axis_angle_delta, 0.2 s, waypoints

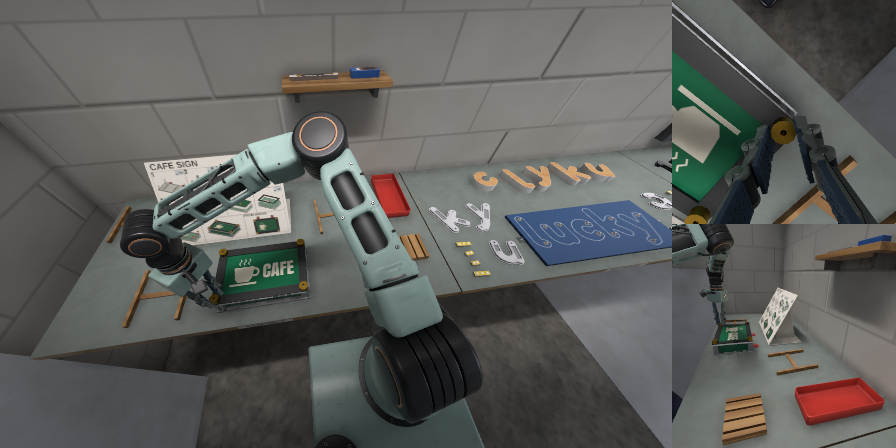R 284 428 88, -1 1 -100, -85 53 2, 25. Base. Head -8 50. Camera -4 124 690, 63 -9 -77, -15 -99 0

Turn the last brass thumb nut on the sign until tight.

position: -0.1 0.1 0.0; rotation: 0.04 0.07 -1.00 1.0; gripper: 0.0
base: 0.0 0.0 0.0
